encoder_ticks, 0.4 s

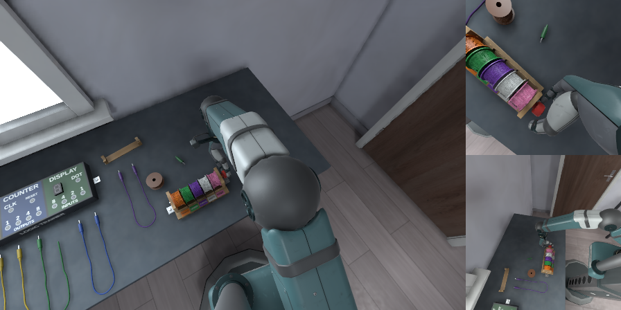R joints -93 53 74 67 -8, 24 507 59, 12 -76 -63, -14 62 -77, 29, tips 15 16 124, 15 77 125, 6 44 68. Torso joints 604. Base. Head 72 63. Camera -40 234 735, 14 43 -89, 95 -32 0
990,2648,2894,2807,1955,29,15,16,124,15,77,125,6,44,68,604,0,0,2048,2863,2766

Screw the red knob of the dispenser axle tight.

1005,2394,3232,2399,1945,42,15,7,124,15,86,125,6,44,74,604,0,0,2048,2862,2766
